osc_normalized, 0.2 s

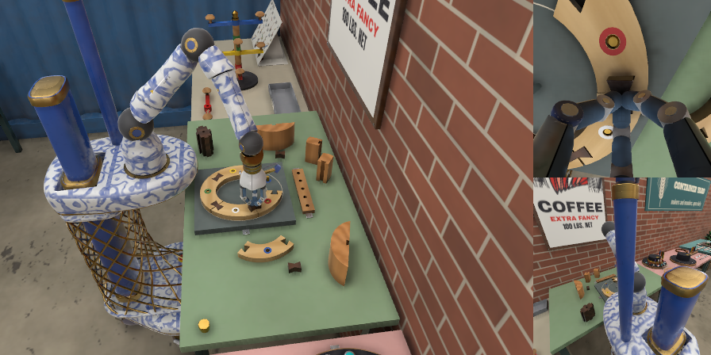R 423 -164 77, 1 0 -100, -19 -98 0, 0, tips 0 -8 147, 7 3 147, -6 3 147. Base. Camera 355 -1145 1068, 8 74 -67, 99 -13 -2

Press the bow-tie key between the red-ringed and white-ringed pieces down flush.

[0.001, -0.002, -0.052, 0.000, 0.000, 0.000, 1.00, 0.000, 0.000, 0.000, 0.000, 0.000, 0.000, 0.000, 0.000, 0.000, 0.000, 0.000, 0.000]
